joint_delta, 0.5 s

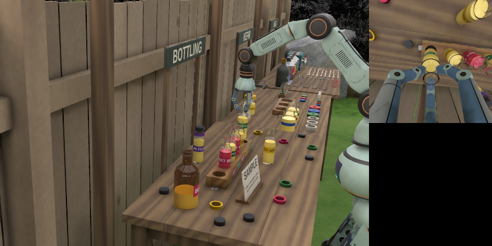R joints 12 31 86 1 58 -80, 540 -114 209, 0 0 -100, 38 92 0, 24, tips 0 -19 146, 19 11 146, -17 10 146. Torso joints 307. Base. Camera 153 1870 743, 31 -90 -30, -94 -34 4

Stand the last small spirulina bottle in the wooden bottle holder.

R505504511505491492485t500519490i476486485m525485484 B500500500
